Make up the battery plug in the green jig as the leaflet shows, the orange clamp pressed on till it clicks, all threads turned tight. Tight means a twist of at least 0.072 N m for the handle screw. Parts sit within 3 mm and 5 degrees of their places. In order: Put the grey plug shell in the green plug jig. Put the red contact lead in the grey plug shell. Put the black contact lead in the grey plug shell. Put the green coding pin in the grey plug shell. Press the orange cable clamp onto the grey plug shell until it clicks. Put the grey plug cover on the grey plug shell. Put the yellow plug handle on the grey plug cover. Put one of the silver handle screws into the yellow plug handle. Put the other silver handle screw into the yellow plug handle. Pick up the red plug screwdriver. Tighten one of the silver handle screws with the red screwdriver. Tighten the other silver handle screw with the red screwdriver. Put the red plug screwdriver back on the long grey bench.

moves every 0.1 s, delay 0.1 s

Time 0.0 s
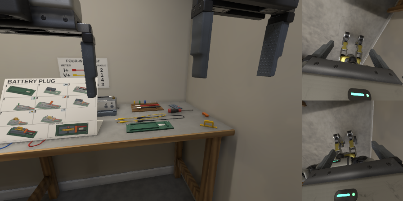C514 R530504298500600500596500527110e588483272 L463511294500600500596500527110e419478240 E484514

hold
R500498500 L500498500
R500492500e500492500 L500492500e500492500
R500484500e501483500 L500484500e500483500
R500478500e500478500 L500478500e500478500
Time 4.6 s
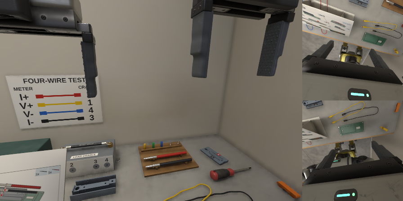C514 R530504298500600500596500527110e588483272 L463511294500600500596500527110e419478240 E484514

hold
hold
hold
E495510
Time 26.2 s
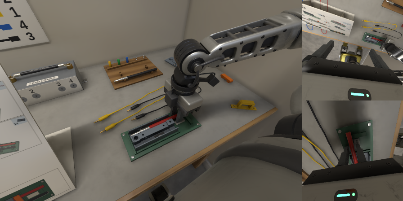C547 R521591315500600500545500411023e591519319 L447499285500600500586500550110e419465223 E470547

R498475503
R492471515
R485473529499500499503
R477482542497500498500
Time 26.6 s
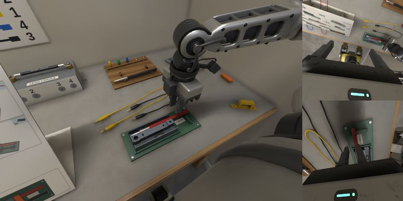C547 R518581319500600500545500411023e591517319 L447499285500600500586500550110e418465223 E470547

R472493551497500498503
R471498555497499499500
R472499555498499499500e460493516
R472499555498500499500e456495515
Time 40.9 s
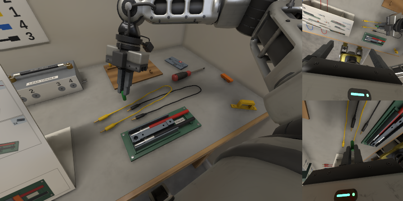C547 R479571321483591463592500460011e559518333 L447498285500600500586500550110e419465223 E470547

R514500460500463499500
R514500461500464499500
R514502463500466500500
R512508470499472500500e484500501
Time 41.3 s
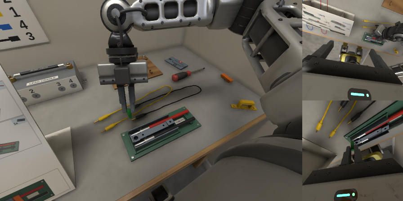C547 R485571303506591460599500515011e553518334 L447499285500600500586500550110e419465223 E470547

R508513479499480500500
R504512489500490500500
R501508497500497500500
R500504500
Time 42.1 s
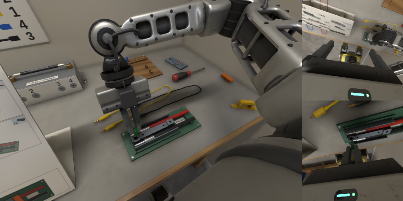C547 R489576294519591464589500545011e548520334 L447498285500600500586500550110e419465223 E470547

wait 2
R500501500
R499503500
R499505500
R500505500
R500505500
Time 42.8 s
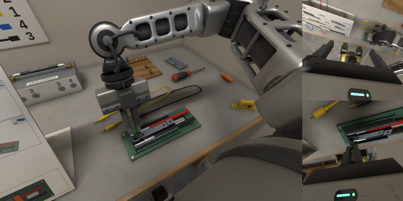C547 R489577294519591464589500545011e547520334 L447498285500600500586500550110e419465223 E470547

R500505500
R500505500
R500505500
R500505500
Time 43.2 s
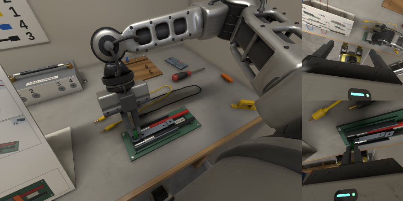C547 R489580294518591464589500545011e547522335 L447498285500600500586500550110e419465223 E470547

R500505500
R500505500
R500506500
R500506500
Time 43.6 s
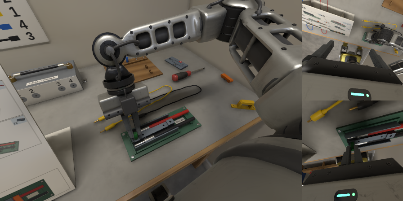C547 R489582294518591464589500545011e547523335 L447498285500600500586500550110e419465223 E470547

R500505500
R500503500
hold
R500501500
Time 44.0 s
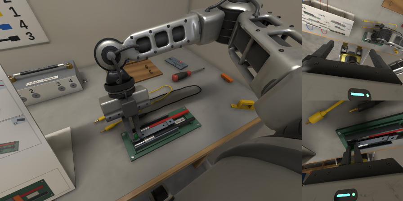C547 R489584294518591463589500545011e547524335 L447498285500600500586500550110e419465223 E470547

hold
hold
R500500500500500500513
hold
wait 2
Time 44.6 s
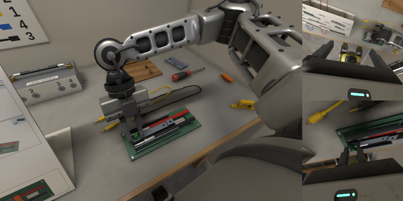C547 R489584294518591463589500545024e547524335 L447498285500600500586500550110e419465223 E470547

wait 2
R500487501
R502475502500501500504
R513472510502507501500
R525476520504513502507e545486494
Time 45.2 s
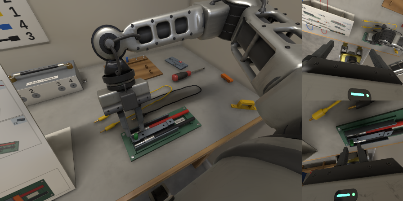C547 R490577294518591464590500544028e548522335 L447498285500600500586500550110e419465223 E470547

R537486530506519502500e560492488
R544497535507523501507e569500481
R548503538508524501500
R548504538508524500506
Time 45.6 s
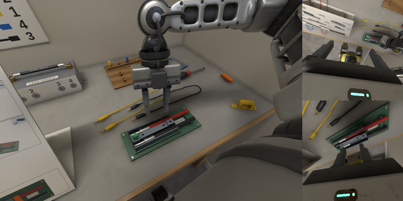C547 R506572308504595469599500515042e572518329 L447498285500600500586500550110e419465223 E470547

R548504538508524499500
R548504539509524499507
R549503540509525498500
R550503540508525497507
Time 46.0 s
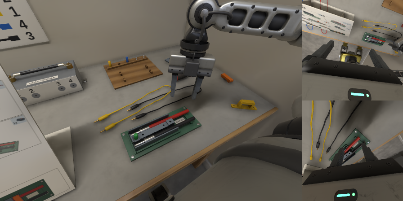C547 R527574324495598481598501478055e597525315 L447498285500600500586500550110e419465223 E470547

R550503540508524496500
R551503540508524495507
R551503540508524494500
R551503540507525494507
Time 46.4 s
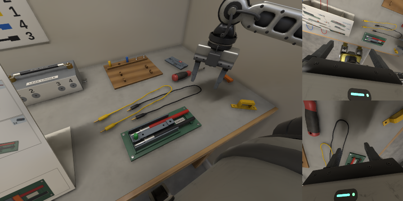C547 R549575341496600494583500444069e608530302 L447498285500600500586500550110e419465223 E470547

R551503540506525494500
R552503540506524493506
R551503539506524492500
R549503536505523492503
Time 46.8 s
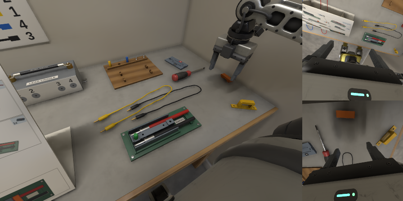C547 R572576358505600503557500418082e611531298 L447498285500600500586500550110e419465223 E470547

R539507529503518494500
R527511521502512496500
R514511512502506497500
R504508505501502498500
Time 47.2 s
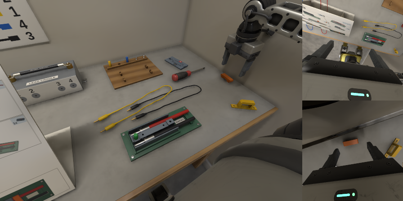C547 R587580369513599504536500407085e609531300 L447498285500600500586500550110e419465223 E470547

hold
hold
hold
R499501500
hold
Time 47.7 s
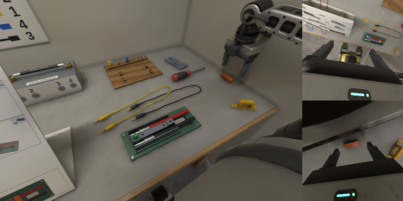C547 R587581369514599505535500406085e609531301 L447498285500600500586500550110e419465223 E470547

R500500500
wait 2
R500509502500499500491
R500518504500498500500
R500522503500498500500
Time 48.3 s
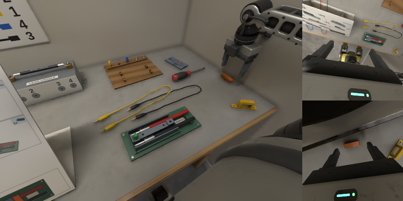C547 R587583370514599505536500407080e609531301 L447498285500600500586500550110e419465223 E470547

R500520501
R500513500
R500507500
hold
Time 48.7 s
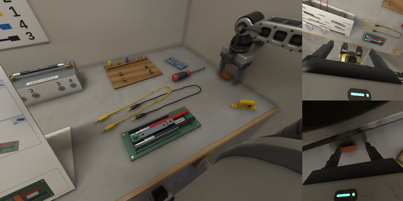C547 R587590371514599506538501407076e609531302 L447498285500600500586500550110e419465223 E470547

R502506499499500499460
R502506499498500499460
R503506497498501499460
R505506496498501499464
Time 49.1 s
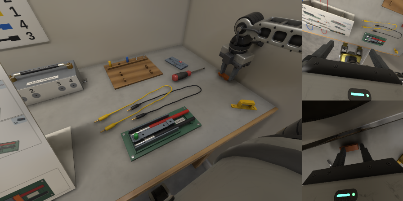C547 R586590371513599508538502408037e609531302 L447498285500600500586500550110e419465223 E470547

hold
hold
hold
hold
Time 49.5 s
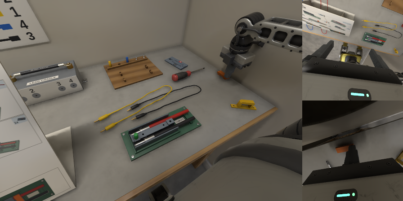C547 R586590371513599506538501407000e609531302 L447498285500600500586500550110e419465223 E470547

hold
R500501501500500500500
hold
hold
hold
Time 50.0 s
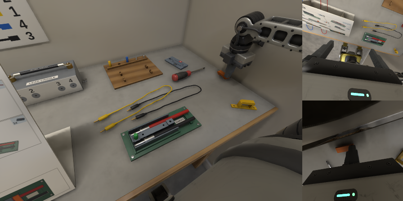C547 R586590370513599506538500407000e609531301 L447498285500600500586500550110e419465223 E470547

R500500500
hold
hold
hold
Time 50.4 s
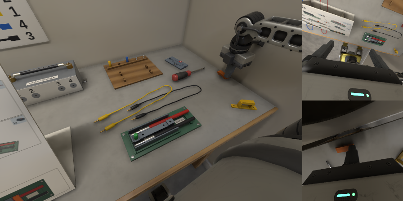C547 R586590370513599506538500407000e609531301 L447498285500600500586500550110e419465223 E470547

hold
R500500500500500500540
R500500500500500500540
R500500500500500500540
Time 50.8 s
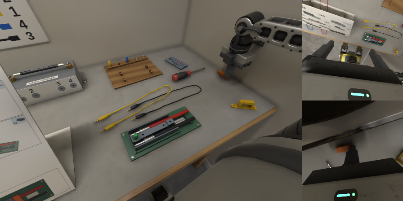C547 R586590370513599506538500407007e609531301 L447498285500600500586500550110e419465223 E470547

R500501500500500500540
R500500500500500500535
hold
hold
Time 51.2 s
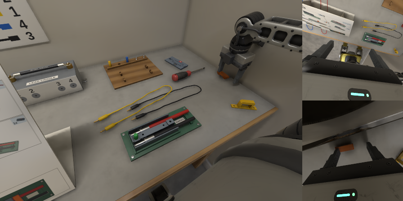C547 R586590370513599506538500407082e609531301 L447498285500600500586500550110e419465223 E470547

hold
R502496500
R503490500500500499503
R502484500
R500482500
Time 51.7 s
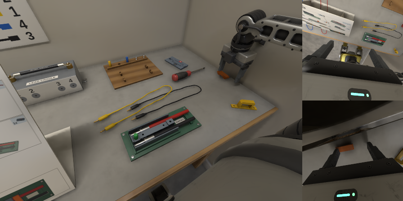C547 R587588370514599506538500407085e609531301 L447498285500600500586500550110e419465223 E470547

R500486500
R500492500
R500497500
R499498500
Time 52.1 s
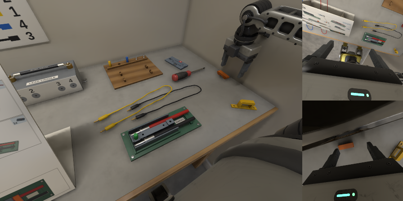C547 R587582370514599506538500407085e609530301 L447498285500600500586500550110e419465223 E470547

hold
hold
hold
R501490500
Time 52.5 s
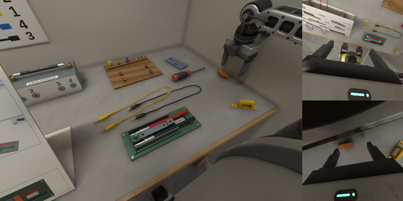C547 R587581370514599506538500407085e609530301 L447498285500600500586500550110e419465223 E470547

R500480501
R497481508
R495491514
R494507515
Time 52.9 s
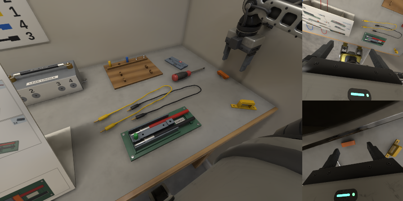C547 R586575373514599506538500407085e608530303 L447498285500600500586500550110e419465223 E470547

R496519512500499500500
R498518506
R499510502
R500504500
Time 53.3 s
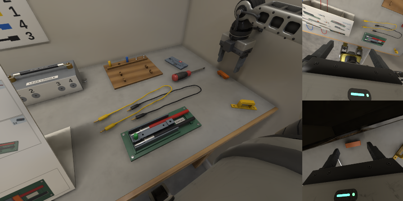C547 R585581377514599506539500408085e605530307 L447498285500600500586500550110e419465223 E470547

hold
hold
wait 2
R500510500500500500491
R500519500
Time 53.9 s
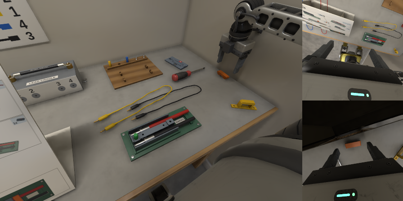C547 R585581377514599506539500408085e605530307 L447498285500600500586500550110e419465223 E470547

R501522500
R500519500
R500513500
R500506500
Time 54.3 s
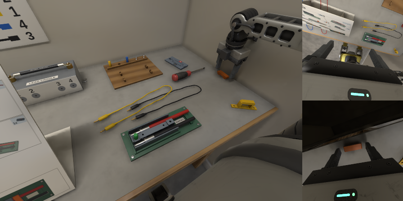C547 R585590377514599506538500408076e605531307 L447498285500600500586500550110e419465223 E470547

R500502500
hold
R500500500500500500460
R500500500500500500460
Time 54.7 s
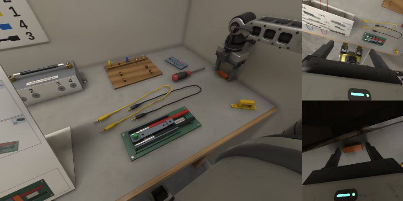C547 R585591377514599506539500408076e605531307 L447498285500600500586500550110e419465223 E470547

R500500500500500500460
R500500500500500500490
R500500501500500500490
R500500501500500500490
R500500500
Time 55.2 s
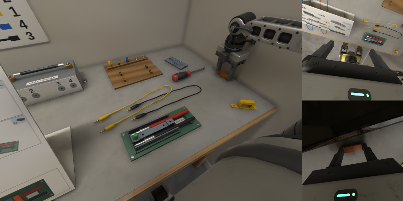C547 R585591377514599506539500408058e605531307 L447498285500600500586500550110e419465223 E470547

hold
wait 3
R500487500
R499473498
R490465489
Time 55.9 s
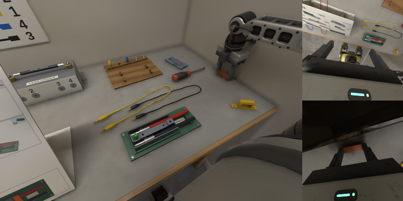C547 R585589377514599506539500408058e605531307 L447498285500600500586500550110e419465223 E470547

R478465479
R466477467499499500500
R458492458
R454499454500499500500
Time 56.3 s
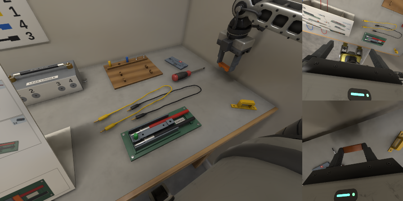C547 R576576368514599506539500408058e607530304 L447498285500600500586500550110e419465223 E470547

R453501453499498501500
R453501453499498501500
R453501453
R453501453499499500500
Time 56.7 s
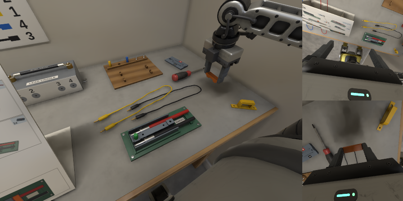C547 R556576348514599507541501409058e607530303 L447498285500600500586500550110e419465223 E470547

R453501454e481494523 Le500500499
R453501454499499501500
R453500453499498501500
R453501453
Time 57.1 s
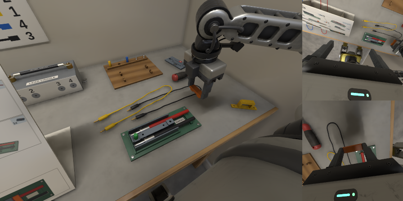C547 R536575328514599507543501410058e600528312 L447498285500600500586500550110e419465223 E470547

R455502456499499500500e450489536
R464507464
R475512474499499501500
R486512486
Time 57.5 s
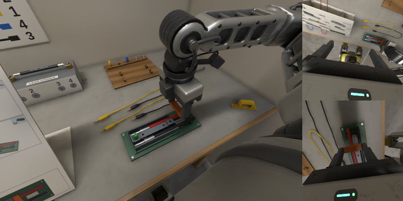C547 R518577311514599508544501410058e580524327 L447498285500600500586500550110e419465223 E470547

R495508495
R499504499
hold
hold
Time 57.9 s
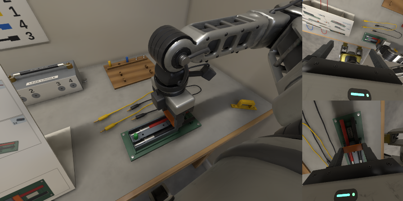C547 R515580307513599507545500411058e575525329 L447498285500600500586500550110e419465223 E470547

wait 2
R500502500
R500504500
R500505500
R500505500
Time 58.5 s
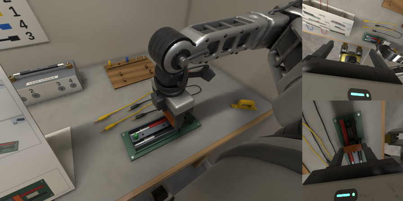C547 R515581307513599507545500411058e575526329 L447498285500600500586500550110e419465223 E470547

R500505500
R500505500
R500505500
R500505500
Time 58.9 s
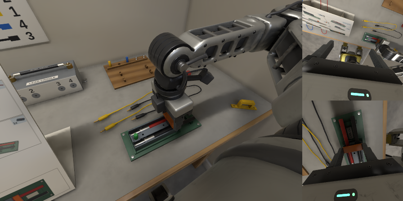C547 R515583307513599507545500411058e575527329 L447498285500600500586500550110e419465223 E470547

R500504500
R500500500
hold
hold
